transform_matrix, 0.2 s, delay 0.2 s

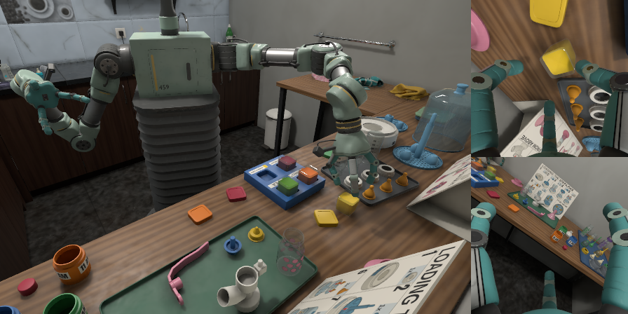R 261 -348 245, 80 60 -7, 60 -80 6, 142, tips 0 -82 147, 71 41 147, -71 41 147. L 619 437 94, 30 15 -94, -83 -45 -33, 77, tips 0 47 147, 40 -24 147, -40 -23 146. Base. Camera 1102 -11 528, -83 20 -52, 23 97 1
right matrix: 0.020 0.599 0.800 0.261 0.091 -0.798 0.595 -0.348 0.996 0.061 -0.071 0.245; gripper: 0.142; thumb: 0.000 -0.082 0.147; index: 0.071 0.041 0.147; middle: -0.071 0.041 0.147
left matrix: 0.475 -0.829 0.296 0.619 -0.880 -0.450 0.152 0.437 0.007 -0.332 -0.943 0.094; gripper: 0.077; thumb: 0.000 0.047 0.147; index: 0.040 -0.024 0.147; middle: -0.040 -0.023 0.146
base: 0.000 0.000 0.000

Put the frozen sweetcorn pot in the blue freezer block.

right matrix: 0.019 0.599 0.800 0.261 0.091 -0.798 0.595 -0.348 0.996 0.061 -0.070 0.245
left matrix: 0.463 -0.836 0.297 0.620 -0.887 -0.437 0.153 0.437 0.002 -0.334 -0.943 0.081
base: 0.000 0.000 -0.001
